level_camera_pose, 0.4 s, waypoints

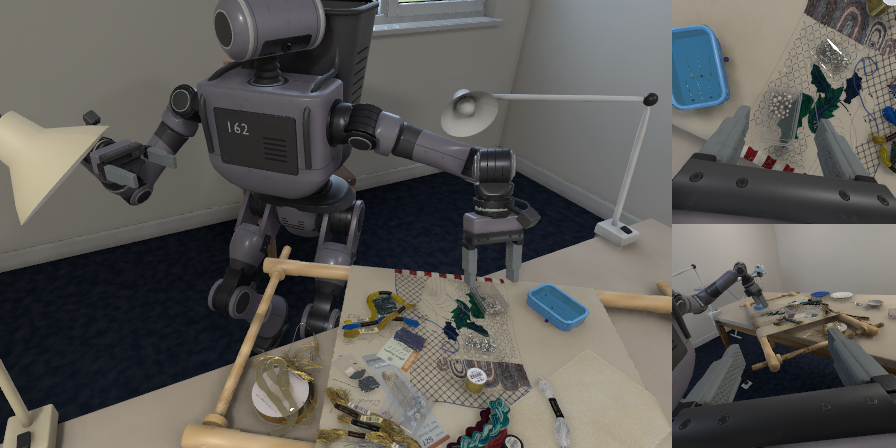R -382 394 794, 89 7 -45, -45 -4 -89, 94. L 293 526 611, 6 94 -34, -99 1 -16, 74. Camera 628, 0 55 83, 100 0 0
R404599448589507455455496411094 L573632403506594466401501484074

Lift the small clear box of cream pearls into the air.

L574640401506594466401501485060
